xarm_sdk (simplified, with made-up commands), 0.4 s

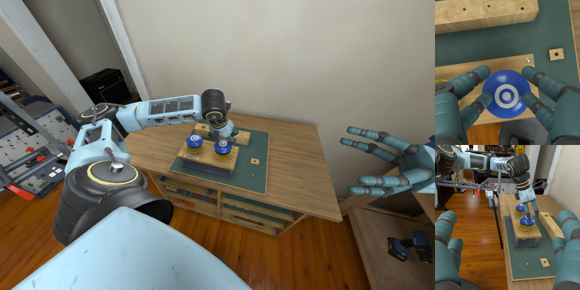R 445 -43 370, -30 94 -16, 95 32 8, 112, tips 19 -66 131, 19 66 131, -19 66 131, -19 -66 131. L 464 315 195, 41 11 -90, 28 -96 1, 35, tips 18 24 131, 19 -27 132, -19 -27 131, -19 27 131. Camera 115 53 610, 52 45 -73, 65 -76 0
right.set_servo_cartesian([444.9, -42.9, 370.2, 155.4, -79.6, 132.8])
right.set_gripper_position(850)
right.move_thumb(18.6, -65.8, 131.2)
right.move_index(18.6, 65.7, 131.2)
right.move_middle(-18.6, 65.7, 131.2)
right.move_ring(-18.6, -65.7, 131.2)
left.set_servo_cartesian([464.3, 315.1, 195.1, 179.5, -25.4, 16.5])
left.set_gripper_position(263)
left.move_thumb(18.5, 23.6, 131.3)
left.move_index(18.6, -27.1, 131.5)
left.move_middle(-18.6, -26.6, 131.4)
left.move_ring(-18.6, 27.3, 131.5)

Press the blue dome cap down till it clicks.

right.set_servo_cartesian([444.8, -42.9, 370.2, 155.1, -79.6, 133.2])
left.set_servo_cartesian([464.1, 315.0, 195.0, 179.5, -25.3, 16.5])
left.set_gripper_position(136)
left.move_thumb(18.5, 16.5, 130.2)
left.move_index(18.6, -16.6, 130.5)
left.move_middle(-18.6, -16.1, 130.4)
left.move_ring(-18.6, 16.7, 130.5)
